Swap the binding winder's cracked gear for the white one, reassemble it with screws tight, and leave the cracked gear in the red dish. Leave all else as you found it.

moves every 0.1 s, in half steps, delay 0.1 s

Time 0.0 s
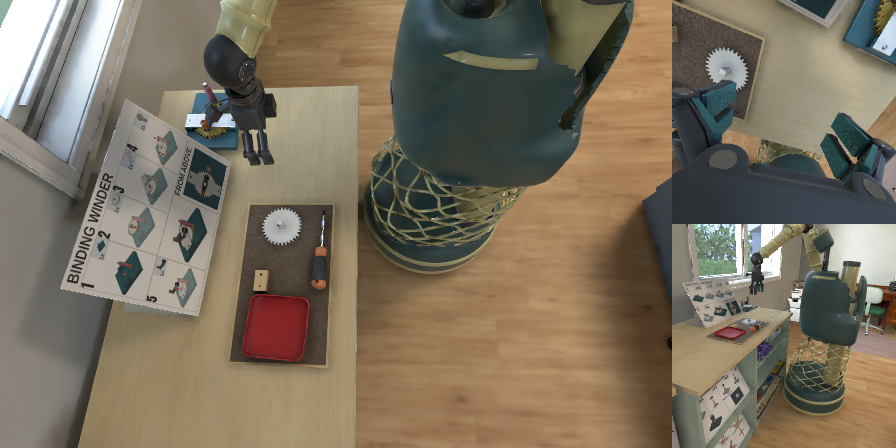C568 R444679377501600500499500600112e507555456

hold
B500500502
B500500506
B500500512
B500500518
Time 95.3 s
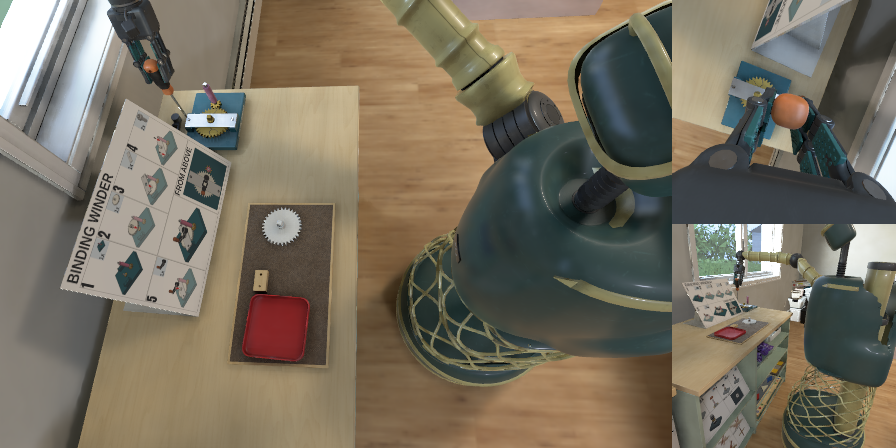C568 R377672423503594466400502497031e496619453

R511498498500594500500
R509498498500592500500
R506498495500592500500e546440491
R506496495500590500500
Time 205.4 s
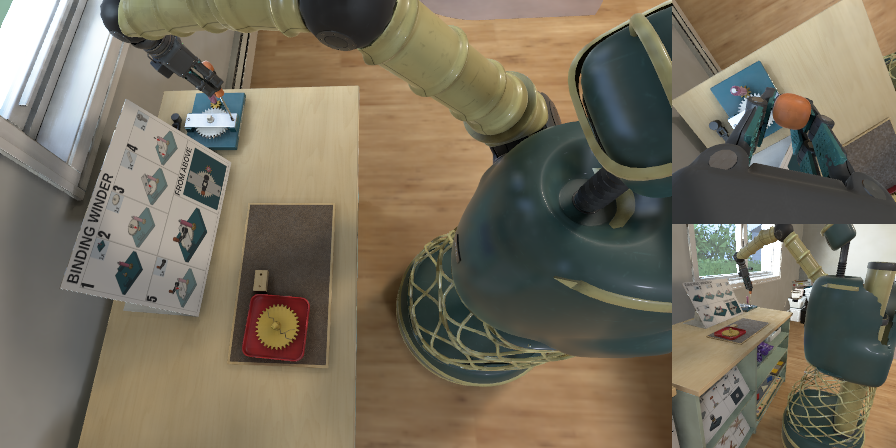C568 R407676418525595519567498425031e495580358

R505478493501462501500
R505490490500432500500
R506498495500408500500
R507498496500396500500e570444531
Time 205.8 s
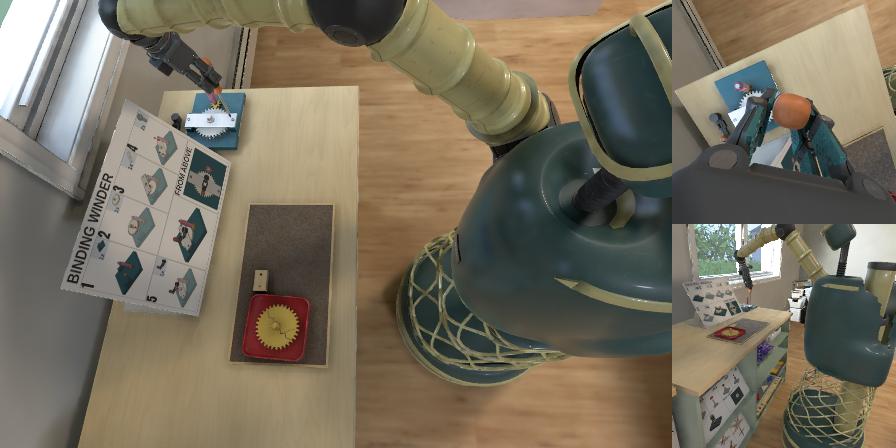C568 R407672417521595524579498438031e499576357

R510496496500390500500e577440554
R509498498500390500500e579442577
R506500497499390501500
R506498500497392500500
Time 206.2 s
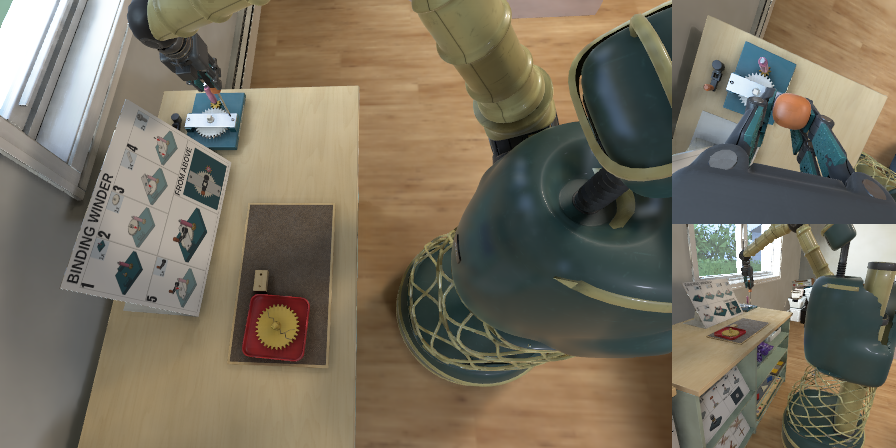C568 R409672417497595532599498516031e515564368

R507498505500398500500
R505498506500404500500e560494654
R503500506499410499500
R502500509497416500500
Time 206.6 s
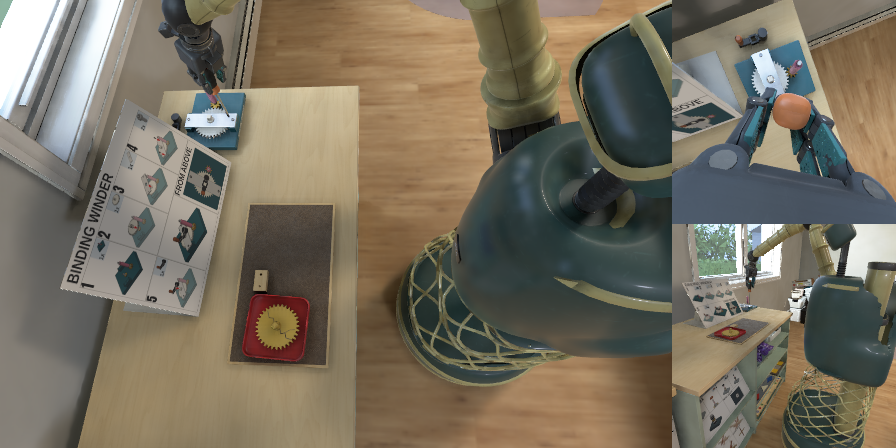C568 R410672417476595520558498582031e529559397

R501500507499420501500
R501500507500418500500
R498500507500418500500
R497502508499416499500e510588643
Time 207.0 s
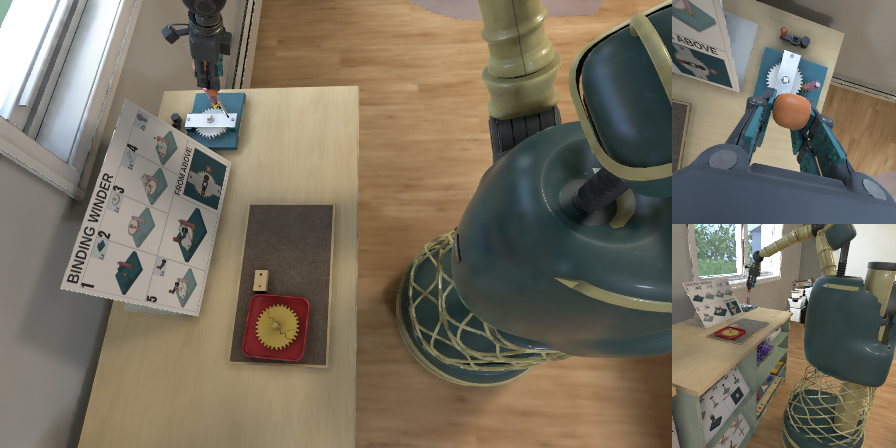C568 R410672418469595503506498600031e537567430

R494500508500412500500e498600633
R494500508500408500500
R491500505500402500500
R490500504500400500500
